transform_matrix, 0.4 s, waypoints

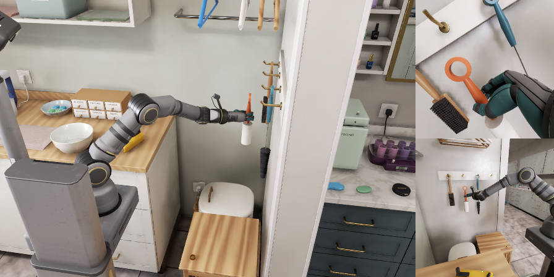R 536 -499 1121, 84 -49 -22, -50 -86 -1, 16, tips 13 24 104, 18 51 105, 3 52 105. Camera -797 -532 1812, 84 13 -53, 16 -99 0
matrix: 0.188 -0.504 0.843 0.536 -0.116 -0.863 -0.491 -0.499 0.975 -0.005 -0.221 1.121; gripper: 0.016; thumb: 0.013 0.024 0.104; index: 0.018 0.051 0.105; middle: 0.003 0.052 0.105

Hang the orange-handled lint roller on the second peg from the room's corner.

matrix: 0.186 -0.510 0.840 0.537 -0.119 -0.860 -0.496 -0.497 0.975 -0.008 -0.221 1.183; gripper: 0.001; thumb: 0.014 0.034 0.102; index: 0.017 0.045 0.103; middle: 0.003 0.048 0.104
